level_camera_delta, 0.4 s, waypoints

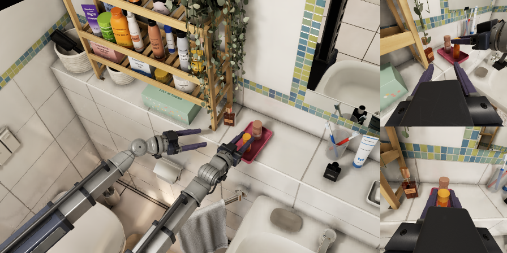R 83 1296 795, 58 30 76, 80 0 -60, 30. L -85 1298 804, 90 31 31, 32 0 -95, 52. Camera 1393, -8 83 55, 100 9 0

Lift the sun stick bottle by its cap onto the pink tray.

R500500500500500500522 L500500500500500500500
